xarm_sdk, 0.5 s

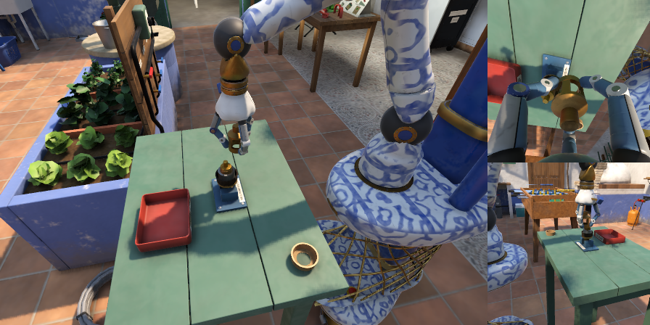R 479 -75 953, 1 1 -100, -94 34 -1, 37, tips 0 -26 146, 23 14 146, -23 14 146. Base. Camera 572 439 1359, -16 -73 -67, -97 23 -2
arm.set_servo_cartesian([479.3, -74.9, 953.0, -179.5, 0.6, -109.6])
arm.set_gripper_position(222)
arm.move_thumb(0.0, -25.7, 145.5)
arm.move_index(23.2, 13.7, 145.6)
arm.move_middle(-22.8, 14.4, 145.6)
base.move(0.0, 0.0, 0.0)

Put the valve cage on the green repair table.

arm.set_servo_cartesian([434.5, -125.0, 860.4, -179.6, 0.3, -112.5])
arm.set_gripper_position(133)
arm.move_thumb(0.0, -3.1, 134.7)
arm.move_index(-5.7, -1.7, 129.4)
arm.move_middle(5.3, -1.6, 129.6)
base.move(0.2, -0.2, 0.0)
